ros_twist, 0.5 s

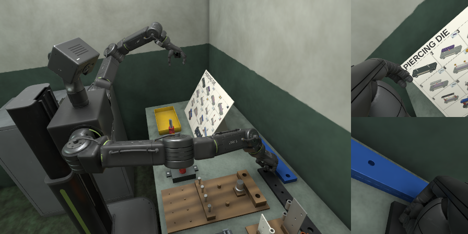R 739 -231 14, 0 0 -100, 94 -35 0, 0, tips 18 37 68, 15 37 103, 5 37 62, -8 33 56, -19 32 51. L 500 328 334, 0 0 -100, -100 0 0, 65, tips 13 0 104, 20 -78 105, 5 -78 105, -8 -34 56, -18 -33 50. Base. Camera 311 -740 680, 12 83 -54, 98 -19 -9

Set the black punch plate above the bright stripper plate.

right_twist: {linear: {x: -0.001, y: 0.001, z: 0.021}, angular: {x: 0.00, y: 0.00, z: 0.00}}
right_gripper: {position: 0.000}
right_thumb: {thumb_x: 0.000, thumb_y: 0.000, thumb_z: 0.000}
right_index: {index_x: -0.002, index_y: 0.008, index_z: 0.003}
right_middle: {middle_x: 0.000, middle_y: 0.000, middle_z: 0.000}
right_ring: {ring_x: 0.000, ring_y: 0.000, ring_z: 0.000}
right_little: {little_x: 0.000, little_y: 0.000, little_z: 0.000}
left_twist: {linear: {x: -0.001, y: 0.001, z: 0.000}, angular: {x: 0.00, y: 0.00, z: 0.00}}
left_gripper: {position: 0.065}
left_thumb: {thumb_x: 0.000, thumb_y: 0.000, thumb_z: 0.000}
left_index: {index_x: 0.000, index_y: 0.000, index_z: 0.000}
left_middle: {middle_x: 0.000, middle_y: 0.000, middle_z: 0.000}
left_ring: {ring_x: 0.000, ring_y: 0.000, ring_z: 0.000}
left_little: {little_x: 0.000, little_y: 0.000, little_z: 0.000}
cmd_vel: {linear: {x: 0.000, y: 0.000}, angular: {z: 0.002}}
